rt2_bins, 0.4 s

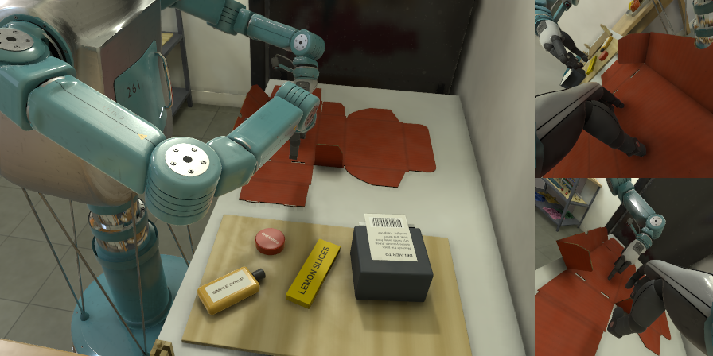R 450 62 95, 1 15 -99, 3 99 15, 26, tips 16 18 107, 16 75 107, 6 43 74. L 428 234 16, 1 0 -100, -8 100 0, 55, tips 15 1 125, 15 -95 127, 6 -44 70. Base. Camera 549 -770 675, -15 76 -63, 98 19 -1

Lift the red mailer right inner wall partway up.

0 92 80 94 127 127 131 185 128 128 128 128 128 128 128 128 128 128 128 128 128 128 128 91 128 128 128 129 127 128 128 128 128 128 128 128
